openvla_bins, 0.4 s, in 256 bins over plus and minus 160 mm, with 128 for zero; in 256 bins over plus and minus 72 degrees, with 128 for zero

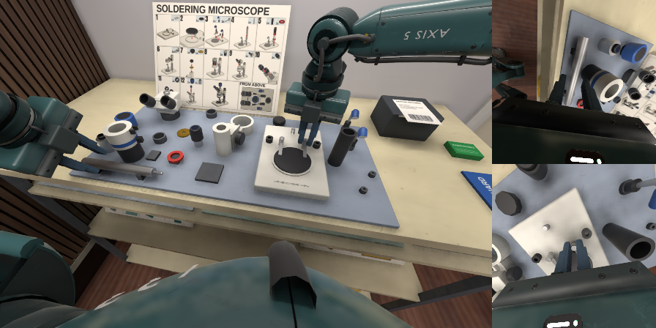R 142 -60 444, 5 65 76, 90 30 -31, 11. L -301 -9 371, 7 33 94, 17 -93 32, 30. Base. Head 10 46. Camera 1184, 0 -70 -72

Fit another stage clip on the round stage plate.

128 132 131 128 128 128 0 128 128 128 128 128 128 69 128 128 128 128 128
